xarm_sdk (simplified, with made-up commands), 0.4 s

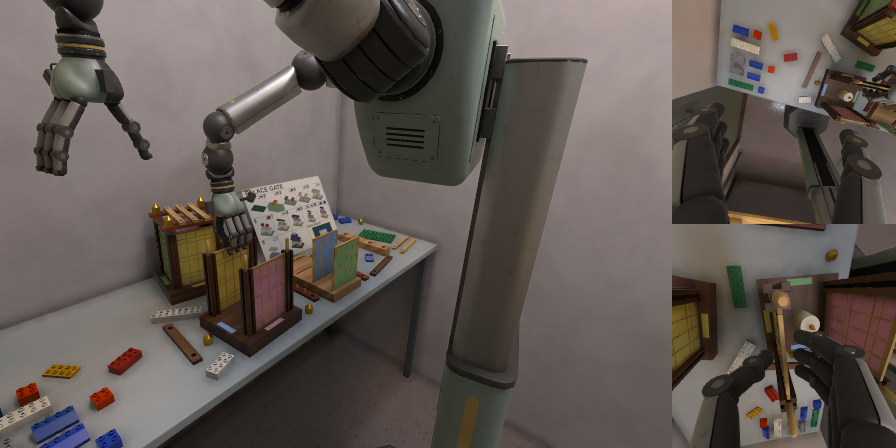R 535 6 217, -15 3 -99, -98 14 15, 22, tips 0 -21 145, 23 20 147, 0 19 147, -23 19 147. L 503 313 497, 1 0 -100, 0 -100 0, 126, tips 0 76 145, 23 -74 147, 0 -74 147, -23 -74 147. Base. Camera -96 644 604, 42 -84 -34, -89 -46 4
right.set_servo_cartesian([534.6, 5.6, 217.4, 171.3, 0.4, -97.9])
right.set_gripper_position(152)
right.move_thumb(0.0, -21.2, 144.9)
right.move_index(23.0, 19.5, 147.1)
right.move_middle(0.0, 19.0, 146.5)
right.move_ring(-23.0, 19.1, 147.0)
left.set_servo_cartesian([503.3, 313.3, 497.0, 179.7, -0.5, 0.0])
left.set_gripper_position(850)
left.move_thumb(0.0, 75.7, 144.9)
left.move_index(23.0, -74.0, 146.6)
left.move_middle(0.0, -74.0, 146.6)
left.move_ring(-23.0, -74.0, 146.6)
base.move(0.0, 0.0, 0.0)

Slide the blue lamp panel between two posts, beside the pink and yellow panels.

right.set_servo_cartesian([534.5, 4.7, 265.7, 171.3, 0.3, -98.0])
right.set_gripper_position(155)
right.move_thumb(0.0, -21.8, 144.9)
right.move_index(23.0, 19.7, 147.0)
right.move_middle(0.0, 19.1, 146.5)
right.move_ring(-23.0, 19.3, 147.0)
left.set_servo_cartesian([503.1, 313.3, 497.1, 179.8, -0.5, 0.0])
base.move(0.0, -0.1, 0.0)
